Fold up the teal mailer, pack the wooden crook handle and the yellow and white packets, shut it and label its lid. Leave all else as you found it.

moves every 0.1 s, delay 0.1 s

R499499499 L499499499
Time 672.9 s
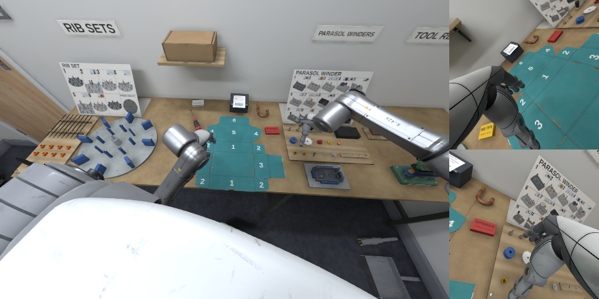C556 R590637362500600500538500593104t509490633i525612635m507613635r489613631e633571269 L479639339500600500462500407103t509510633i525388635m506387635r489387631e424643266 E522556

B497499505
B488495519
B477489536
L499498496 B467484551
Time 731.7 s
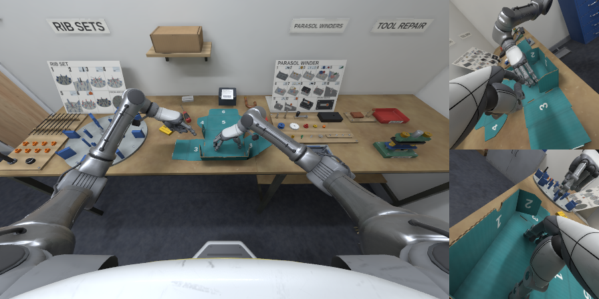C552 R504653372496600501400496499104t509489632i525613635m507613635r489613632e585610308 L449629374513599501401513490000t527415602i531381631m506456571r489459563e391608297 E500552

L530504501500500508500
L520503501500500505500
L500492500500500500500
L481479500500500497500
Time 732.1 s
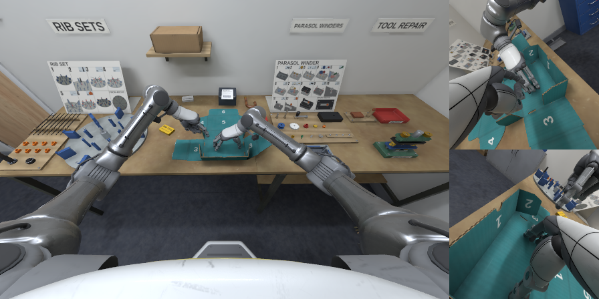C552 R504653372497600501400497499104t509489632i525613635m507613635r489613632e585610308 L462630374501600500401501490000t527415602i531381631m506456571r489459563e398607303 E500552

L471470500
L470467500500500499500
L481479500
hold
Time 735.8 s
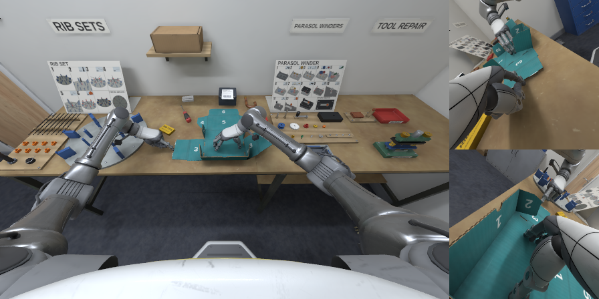C552 R504653372496600502400496499104t509489632i525613635m506613636r489613632e585610308 L415658374519598502402519490000t527415602i531384632m506456571r489459563e383609288 E500552

L506482500
L509474500i501494498
L515470500i501494498
L521467500i501494498
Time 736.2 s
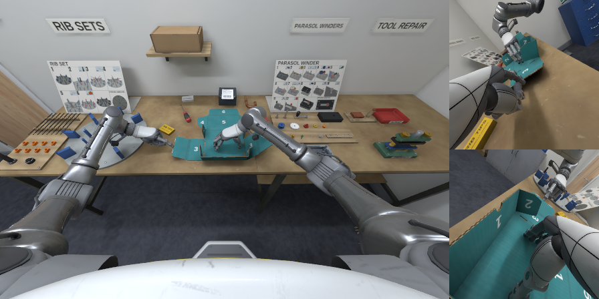C552 R504653372496600501400496499104t509489632i525613635m506613636r489613632e585610307 L416651374527596503404528490000t527415602i531382631m506456571r489459563e383609288 E500552

L529464501500500502500
L536464501500500503500
L544470501499500504500i500499499
L549477501499500505500e516501515
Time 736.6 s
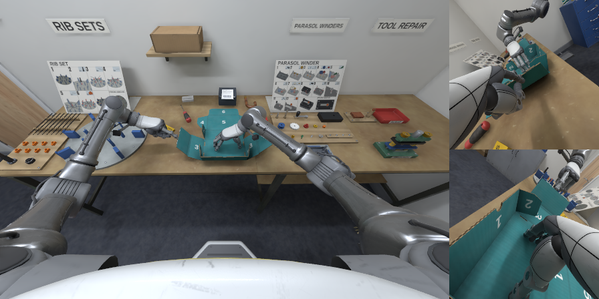C552 R504653372496600501400496499104t509489632i525613635m506613636r489613632e585610308 L428636374525597503404525490000t527415602i532378630m506456571r489459563e382607289 E500552

L553483501499500507500i500500499e521502518
L553489501499500509500
L548496501499500511500i500499500
Rm499501500 L540501501499500511500i500499500
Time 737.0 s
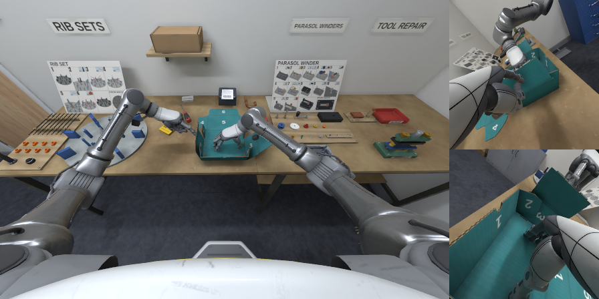C552 R504653372496600501400496499104t509489632i525613635m506613636r489613632e585610307 L449629374514599501401514490000t527415602i531379630m506456571r489459563e390607296 E500552

L530504501499500508500
L520503500500500505500i500501501
R501513498m499501501 L501492500500500501500
L482479500500500497500
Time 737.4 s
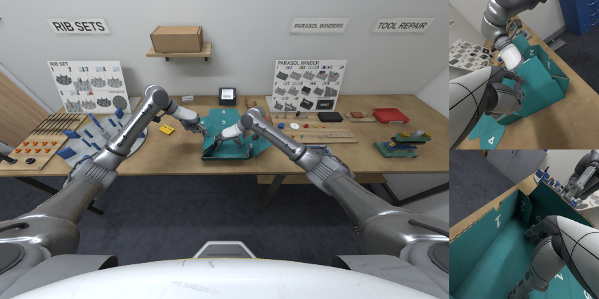C552 R504653372497600501400497499104t509489632i525613635m506613634r489613632e585610308 L462630374501600500401501490000t527415602i531381631m506456571r489459563e397606303 E500552

L471470500
Rm499501502 L471468500i500498499
L482478500i500500499
hold
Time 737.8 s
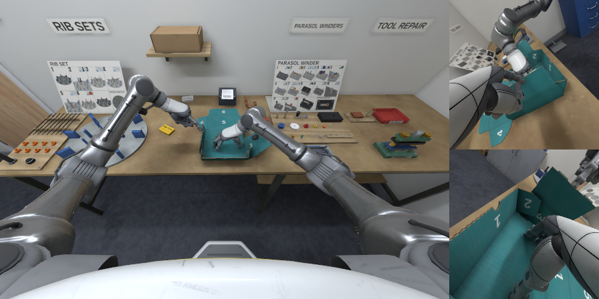C552 R504653372497600501400497499104t509489632i525613635m506613635r489613632e585610307 L453618374504600500401504490000t527415602i531380631m506456571r489459563e390601303 E500552

Li500501500
hold
hold
hold
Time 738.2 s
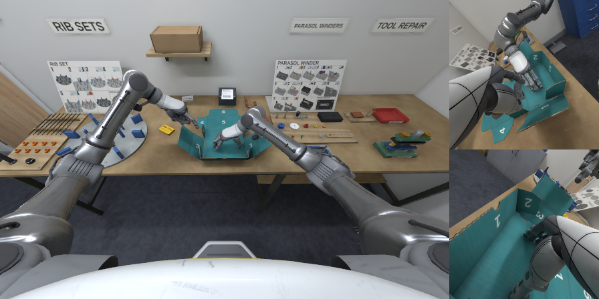C552 R504653372497600501400497499104t509489632i525613635m506613635r489613632e585610307 L451616374504600500401504490000t527415602i531381631m506456571r489459563e389600303 E500552

Lt499503505i498501501
Lt495518518i494502502m500500501r500500501
Lt489550533i491505503m501500502r500499504
Lt485578528i491506503m501498505r501499505
